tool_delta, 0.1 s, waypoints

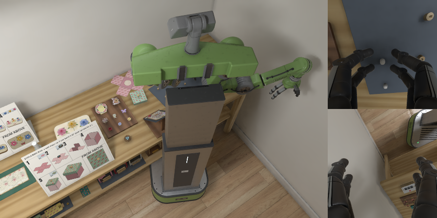R 720 1329 963, 0 100 0, -99 0 -12, 126, tips 18 -74 147, 18 74 147, -18 74 147, -18 -74 147. L 244 1560 1285, 0 100 0, -85 0 -53, 33, tips 18 24 147, 18 -25 146, -18 -24 147, -18 25 147. Base. Camera 1602, 0 84 54, 100 0 0

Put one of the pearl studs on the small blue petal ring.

R500501500499500500500m500500500 L500501514500500500492t500495500i500503500m500506500r500495500 B500500500
